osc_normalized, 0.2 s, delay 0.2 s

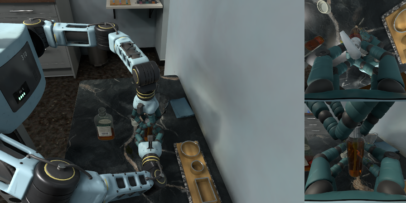R 519 6 101, -8 100 -4, 100 8 2, 29, tips 19 -22 130, 19 23 130, -19 23 130, -19 -22 131. L 510 -6 157, 1 3 -100, 90 -44 0, 16, tips 20 17 130, 19 -16 131, -19 -5 127, -19 5 127. Base. Camera 520 -533 717, 1 76 -65, 100 1 3

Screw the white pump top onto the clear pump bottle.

[0.000, 0.000, 0.000, 0.000, 0.000, 0.000, 0.74, 0.000, 0.000, 0.000, 0.000, 0.000, 0.000, 0.000, 0.000, 0.000, 0.000, 0.000, 0.000, -0.013, 0.012, 0.000, 0.013, 0.000, -0.188, 0.97, -0.003, -0.001, 0.011, 0.006, -0.006, 0.006, 0.000, 0.000, 0.000, 0.000, 0.000, 0.000, 0.000, 0.000, 0.000]
